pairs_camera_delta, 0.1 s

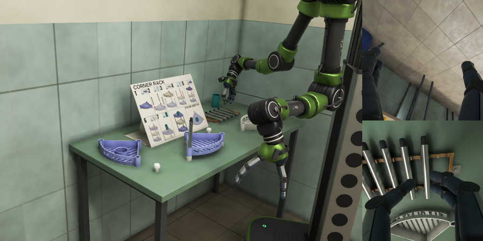R 275 -116 2069, -8 94 33, 66 -20 72, 23, tips 0 -21 145, 12 19 147, -12 19 147. L 247 206 1084, -32 94 13, 95 32 -2, 126, tips 0 75 145, 12 -74 147, -12 -74 147. Base. Camera 660, 5 -94 -34

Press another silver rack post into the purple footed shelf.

R: position x=+3 y=+8 z=+10 rotation rx=+0.5 ry=+0.6 rz=-0.9 grip=-1 index index_x=+0 index_y=-1 index_z=+0 middle middle_x=+0 middle_y=+0 middle_z=+0 | L: position x=+0 y=+0 z=+0 | base forward=+0 left=+0 turn_left=+0.0
